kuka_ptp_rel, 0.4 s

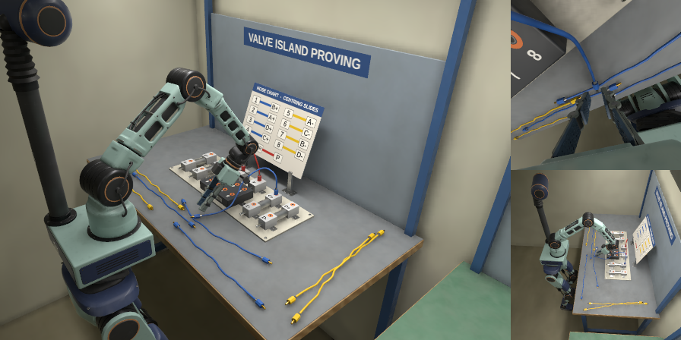R joints -9 49 -5 95 20 72 13, 397 109 61, -57 22 -80, -35 -93 0, 27. Torso joints 421. Base. Camera -257 -981 899, 56 67 -48, 77 -63 2

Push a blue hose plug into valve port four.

PTP_REL {A1 3.49, A2 10.42, A3 1.49, A4 -9.27, A5 1.62, A6 9.59, A7 -0.45}
